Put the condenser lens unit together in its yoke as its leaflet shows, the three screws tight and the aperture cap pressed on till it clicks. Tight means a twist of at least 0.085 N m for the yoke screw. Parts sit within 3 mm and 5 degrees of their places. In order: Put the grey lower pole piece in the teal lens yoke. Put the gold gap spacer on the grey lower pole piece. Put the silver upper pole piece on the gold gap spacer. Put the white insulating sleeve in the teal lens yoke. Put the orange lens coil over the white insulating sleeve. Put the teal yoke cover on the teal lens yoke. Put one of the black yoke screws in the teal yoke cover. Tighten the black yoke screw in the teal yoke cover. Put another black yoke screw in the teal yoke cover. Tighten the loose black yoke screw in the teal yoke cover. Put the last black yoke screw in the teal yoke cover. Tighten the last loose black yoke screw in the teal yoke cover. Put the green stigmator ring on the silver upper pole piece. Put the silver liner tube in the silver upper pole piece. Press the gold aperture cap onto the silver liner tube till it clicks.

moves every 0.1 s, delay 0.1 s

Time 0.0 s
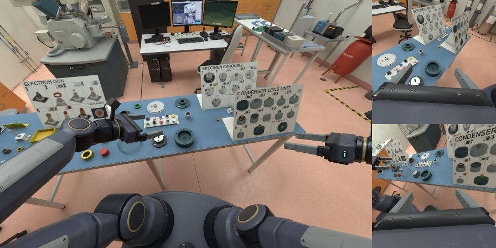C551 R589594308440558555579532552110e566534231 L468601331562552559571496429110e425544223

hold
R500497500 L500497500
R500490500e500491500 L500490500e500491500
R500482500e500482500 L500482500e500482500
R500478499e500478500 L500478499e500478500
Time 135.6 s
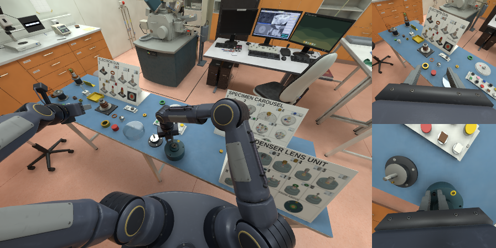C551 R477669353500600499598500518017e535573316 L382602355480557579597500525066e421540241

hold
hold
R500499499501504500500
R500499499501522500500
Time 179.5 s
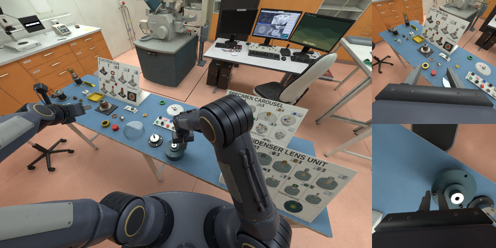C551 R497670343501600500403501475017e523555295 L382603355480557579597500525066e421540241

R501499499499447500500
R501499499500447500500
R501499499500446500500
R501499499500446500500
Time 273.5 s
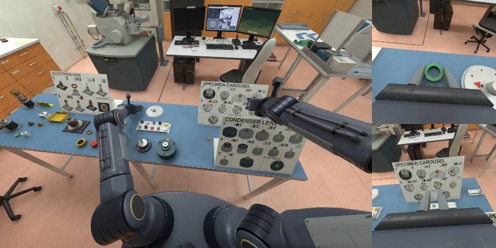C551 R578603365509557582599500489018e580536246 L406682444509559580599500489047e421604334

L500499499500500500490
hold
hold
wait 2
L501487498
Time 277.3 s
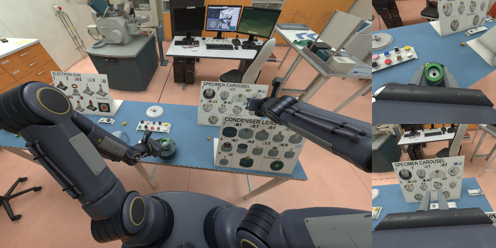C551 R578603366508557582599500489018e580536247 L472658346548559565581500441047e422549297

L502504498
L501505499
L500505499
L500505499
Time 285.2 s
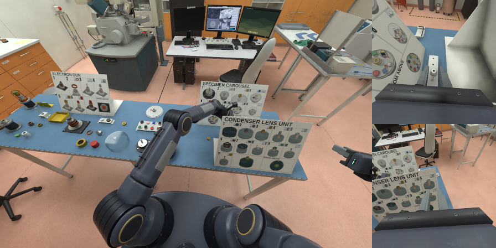C551 R635603305522557579596500473018e564539214 L587662378580559491488500401020e492597329

hold
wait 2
L499487499
L499475500
L496468500
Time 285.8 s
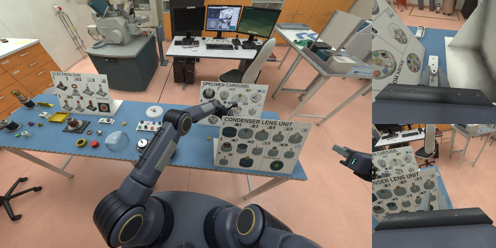C551 R635603305522557579596500473018e564539214 L587660378580559491489500401019e492596329

L491468502500499500500
L478471508500495500500
L465477514500491500500
L456481518500488500500
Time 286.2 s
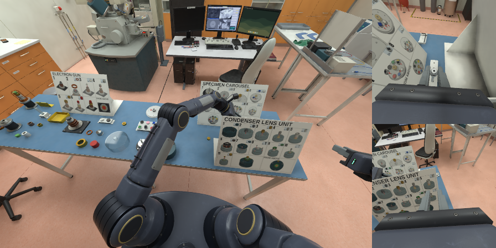C551 R635603305522557579596500473018e564539214 L582647380580559494492500400019e487585327

L452484520500487500500
L451485520500487500500
L452486520500488500500
L451486520500488500500
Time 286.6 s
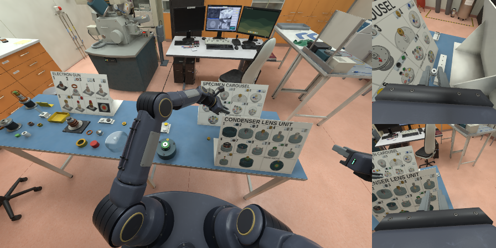C551 R635602305522557579596500473018e564539214 L563640389580559509511500401019e473572326

L450486521500487500500
L450485520500487500500
L450486517500487500500
L448486513500486500500
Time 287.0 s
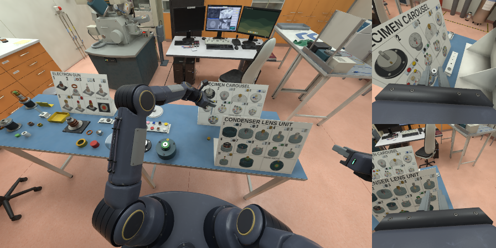C551 R635602305522557579596500473018e564539214 L542634398577559524530500404019e461565323

L449488506500486500500e478479482
R499499499 L448489496500484500500
L449491487500484500500
L451494477500484501500
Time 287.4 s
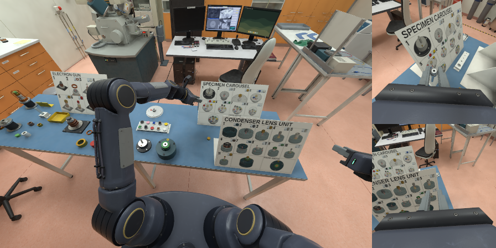C551 R635603305522557579596500473018e564539214 L519629401570559540550500413019e450555315

L458497470500485501500
L464499464500486500500
L469501462500488499500
L478501469500491500500
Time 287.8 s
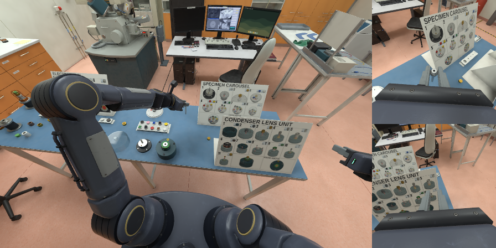C551 R635602305522557579596500473018e564539215 L500627389558559556569500428019e436546301

L487502479499494500500
L492502485499496500500e471509495
L492502485500497501500e464515498
L490500485500497500500e466515496
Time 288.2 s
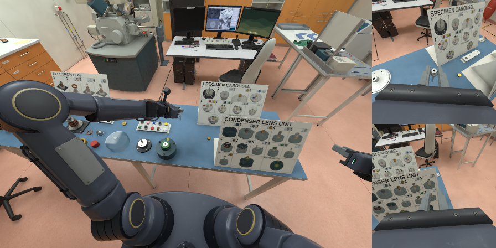C551 R635603305522557579596500473018e564539215 L493628379552559561577500436019e423547294

L490499486500496499500e477510493
L485500477500493500500
R500499499 L477501464501490500500
L472501457501488500500
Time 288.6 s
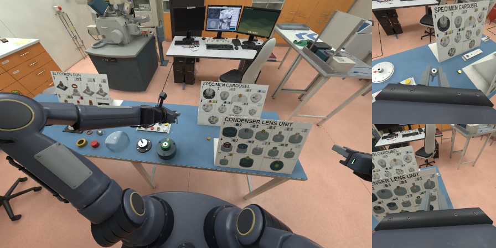C551 R635602305522557579596500473018e564539214 L488629371547560565581500442019e411551290

L471501456500488499500
L474507459500489500500
L477516464500489500500
L483522476500492500500
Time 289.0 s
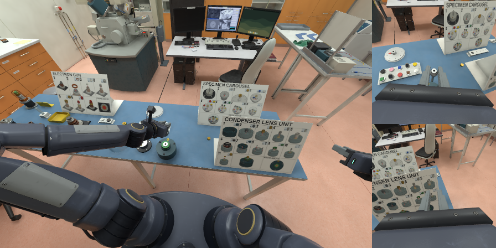C551 R635602305522557579596500473018e564539215 L476630353535559573590500457019e406548273

L492525489
L499519497499500500500
hold
L500501499
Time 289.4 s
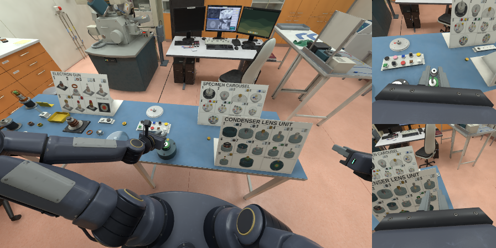C551 R635602305522557579596500473018e565539215 L472640346530559575593500463019e398556278

hold
hold
hold
L500500500
L501500500
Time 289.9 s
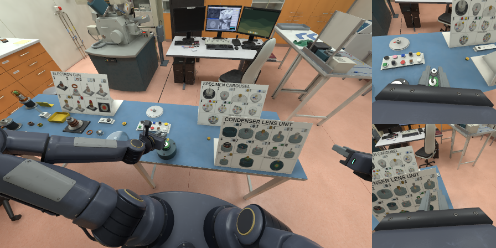C551 R635602305522557579596500473018e564539215 L472640346530559575593500463019e398556279

hold
hold
hold
L501501499
L501503498
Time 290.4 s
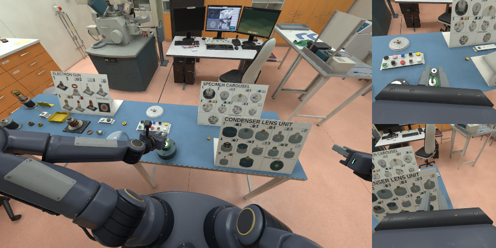C551 R635602305522557579596500473018e564539215 L472640347530559575593500463019e398557279

L501504498
L500505499
L500506499
L500505500
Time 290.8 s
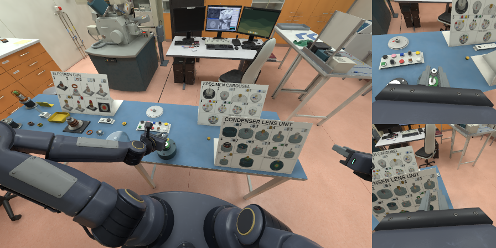C551 R635602305522557579596500473018e564539215 L472642346530559575593500463019e396559282

L500505499
L500505499
L500505499
L500505500
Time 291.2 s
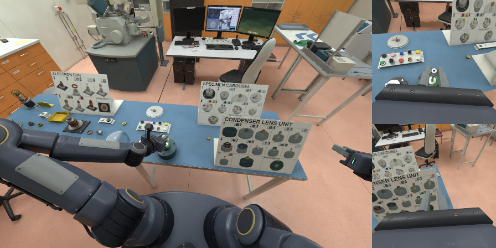C551 R635602305522557579596500473018e564539215 L472645346530559575593500463019e394563286

L500505500
L500505499
L500505499
L500505499
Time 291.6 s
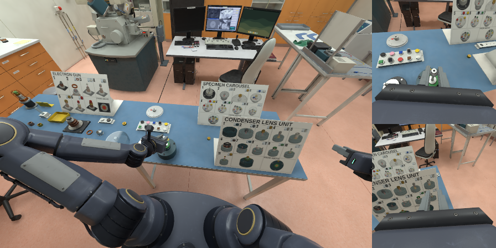C551 R635602305522557579596500473018e564539215 L472647346530559575593500463019e393566288

L500504500
L500505500
L500505499
L500505499
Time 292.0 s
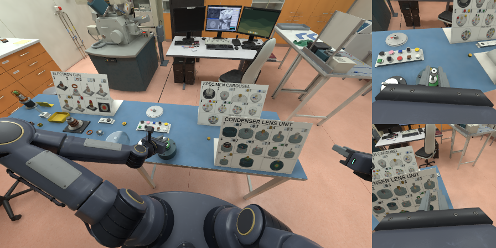C551 R635602305522557579596500473018e564539215 L472650346530559575593500463019e391570291

L500505499
L500505500
L500505500
L500505499
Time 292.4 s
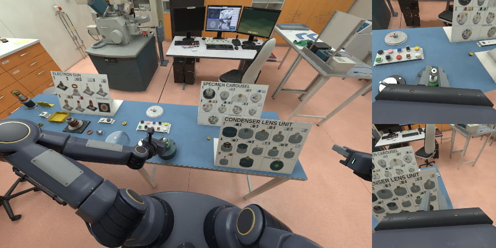C551 R635602305522557579596500473018e564539215 L472652346530559575593500463019e390573293

L500505499
L500505499
L500505500
L500505499
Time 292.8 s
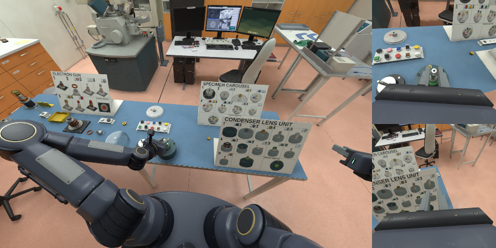C551 R635602305522557579596500473018e564539215 L472654346530559575593500463019e389577296

L500505499
L500505499
L500505500
L501505500
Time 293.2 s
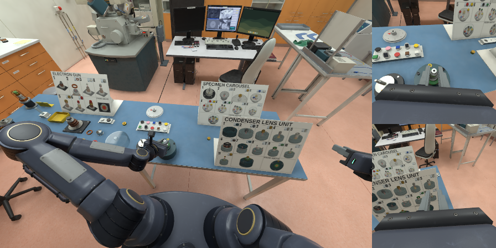C551 R635602305522557579596500473018e565539215 L472657346530559575593500463019e388581298

L500505499
L500505499
L500505499
L500505500
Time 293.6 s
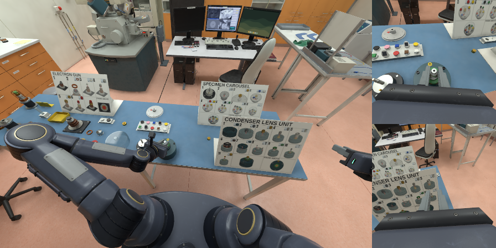C551 R635602305522557579596500473018e565539215 L472659346530559575593500463019e387584299

L500505500
L500505499
L500503499
L500499499
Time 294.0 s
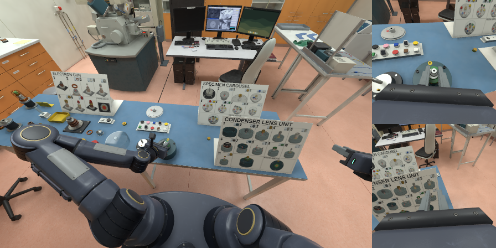C551 R635602305522557579596500473018e565539215 L472661346530559575593500463019e387587301

hold
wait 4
L500500500500500500515
L500500500500500500511
hold
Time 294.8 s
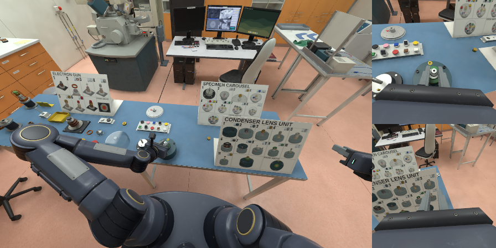C551 R635602305522557579596500473018e565539215 L472661346530559575593500463019e387587300

hold
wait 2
L500499499
hold
L500497499
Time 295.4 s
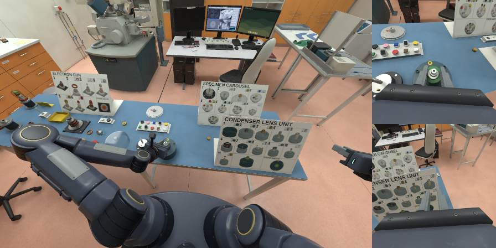C551 R635602305522557579596500473018e564539215 L472661346530559575593500463030e387587300

L500488499
L500477500
L501469500
L504465500500501500515
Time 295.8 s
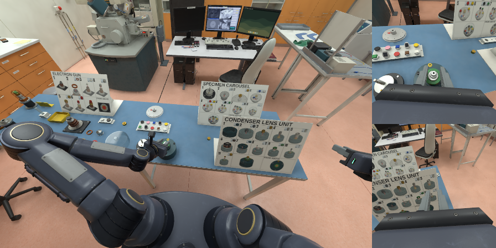C551 R635602305523557579596500473018e565539215 L472656346530559575593500463030e389579297

L510463502500507500500
L518466504500514500500
L529478508500516500500
L539492511500516500500
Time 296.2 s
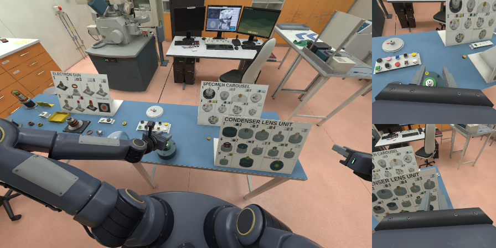C551 R635602305523557579596500473018e564539215 L476641348537560571589500454045e397558282

L539503512500517501500
L536508511500518501500
L536512510500519500500
L539516511499519500500
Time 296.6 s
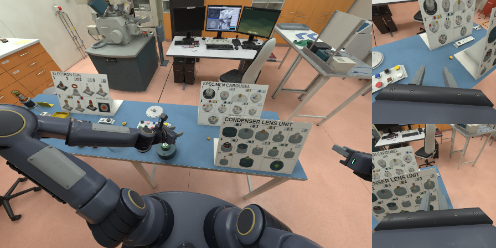C551 R635602305523557579596500473018e564539215 L493641352553560560574501433045e402560294

L543519512499519501500
L546520513500519501500
L545521513500518500500
L544521513500518500500
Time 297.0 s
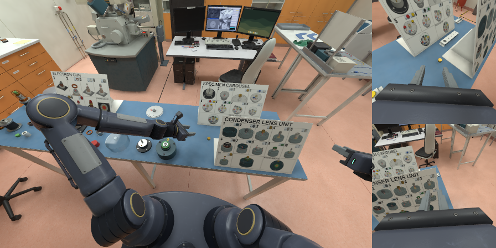C551 R635602305523557579596500473018e564539215 L512649358567561541552501414045e412567312

L545521513500518501500
L543522513500518501500
L538526511500516501500
L528528508500512501500
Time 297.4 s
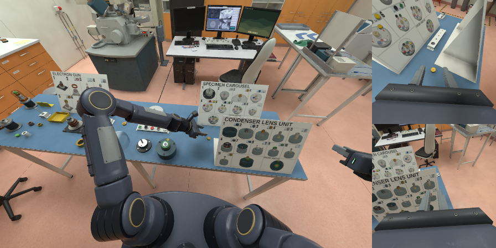C551 R635602305523557579596500473018e564539215 L532659364576562521526501403045e433572326

L516529504500507500500
L506527502
L500515500
hold
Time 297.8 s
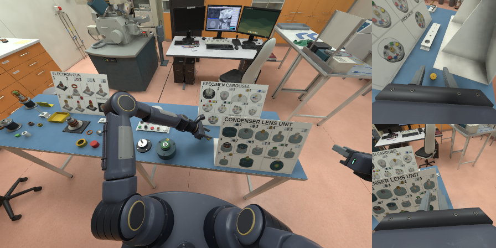C551 R635602305522557579596500473018e564539214 L540671367577562511514500401045e442583333

hold
hold
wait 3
L498499499
hold
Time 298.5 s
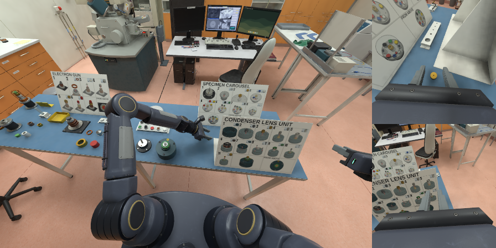C551 R635602305522557579596500473018e564539214 L540672367577562512515501401045e442584334

hold
hold
L502508499
L504517499499500500500
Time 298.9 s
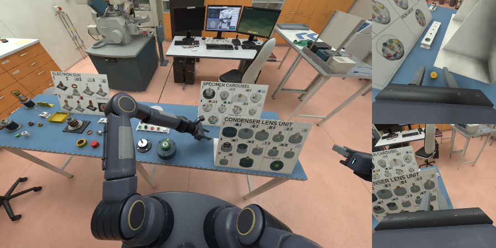C551 R635602305522557579596500473018e564539214 L540672367577562512515501401045e441584334

L503521499
L501518499
L499510498
hold
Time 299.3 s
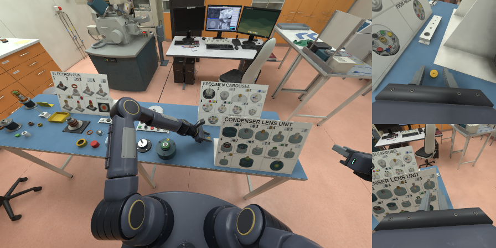C551 R635602305522557579596500473018e564539214 L541681367577563511514500401045e442591337

L499500499
hold
L499499499500500500460
L499499499500500500460
L499499499500500500460
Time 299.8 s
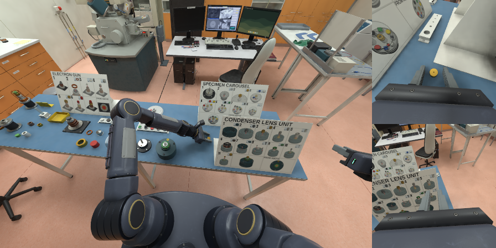C551 R635602305522557579596500473018e564539214 L541681366577563511515500401045e442592337

L500499499500500500462
hold
hold
hold
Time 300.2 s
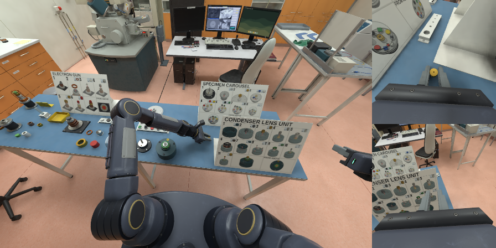C551 R635602305522557579596500473018e564539214 L541681366577563511515500401020e442592337

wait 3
L499488500
L499475500
L498466499500499500500
L497461498500497500500
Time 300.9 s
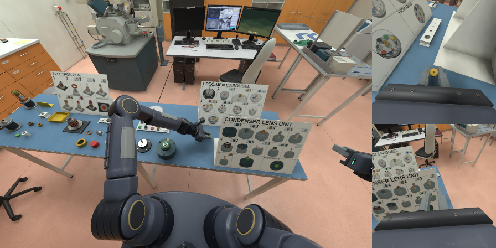C551 R635602305522557579596500473018e564539214 L541675366577563511515499401020e442587335

L494456499500491500500
L491450499500486500500
L486448498500483500500
L482450496501482500500
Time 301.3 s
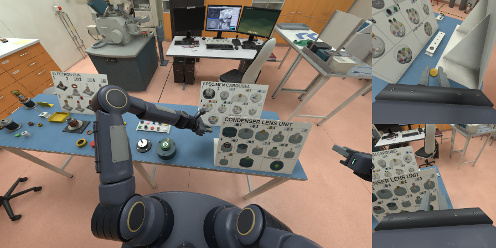C551 R635602305522557579596500473018e564539214 L538654366574563523530500405020e441570326

L473460493501482500500
L464470490500482500500
L458482488500482500500
L455491487500481500500
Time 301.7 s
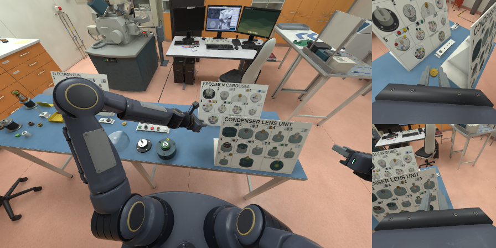C551 R635602305522557579596500473018e564539215 L525639363565563543555500417020e434555311

L451498485500482500500e467497477
L448503483500482500500e469496475
L448506483500483500500e473497475
L447508483500484500500e476497473
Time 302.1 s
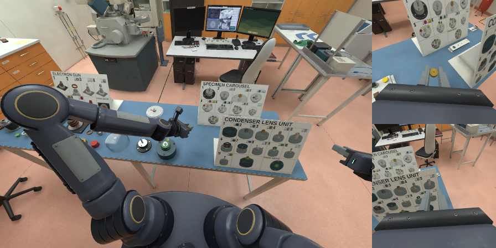C551 R635602305522557579596500473018e564539215 L504639357551563559576500435020e419552301

L447509483500484500500e480496472
L447510482500484500500e483496472
L453514484500485500500e484502484
L460521487500487500500e482512498
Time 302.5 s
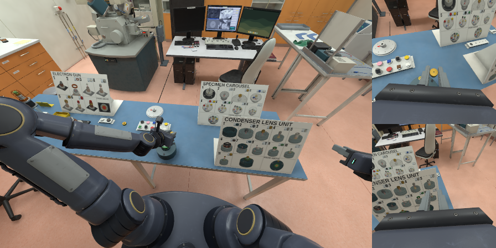C551 R635602305522557579596500473018e564539215 L481643349536563569589500455020e410551288

L476526492500492500500e481524517
L490526496
L498517499
hold
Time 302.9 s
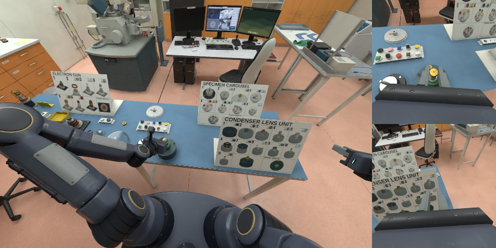C551 R635602305522557579596500473018e564539215 L472653346529563573593500464020e402559293

hold
L500499499
hold
L499502499
L499504499
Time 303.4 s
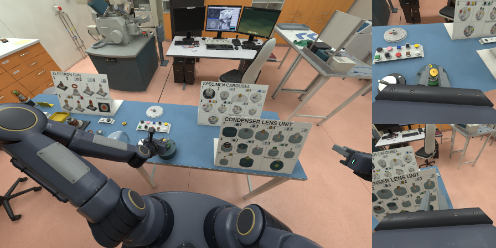C551 R635602305522557579596500473018e564539215 L472654346528563573593500464020e401561295

L499505500
L500505500
L500505499
L500505499
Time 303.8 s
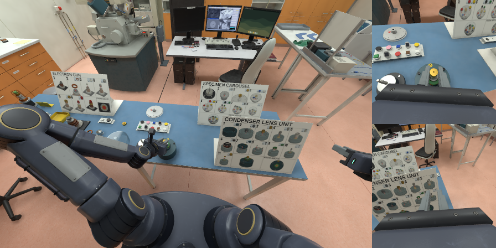C551 R635602305522557579596500473018e564539215 L472656346529563573593500463020e400564297

L500505500
L500504500
L500504499
L499505499
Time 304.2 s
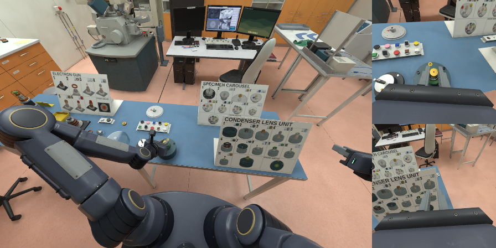C551 R635602305522557579596500473018e564539215 L472658347529562573593500463020e399567299

L499507499
L500509499
L500500500499500500500
hold
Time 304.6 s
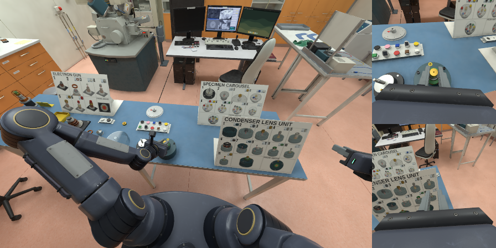C551 R635602305522557579596500473018e564539215 L472659347529561574593501464020e398570301

L500499500
hold
hold
hold
L500500499500500500515
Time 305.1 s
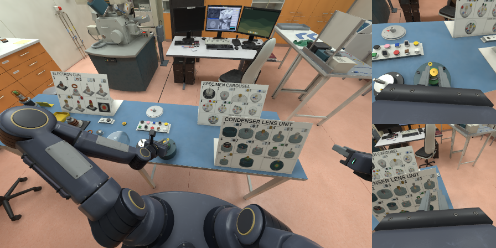C551 R635602305522557579596500473018e564539215 L472658346529562573593500463020e399568300

L500500499500500500511
hold
hold
hold
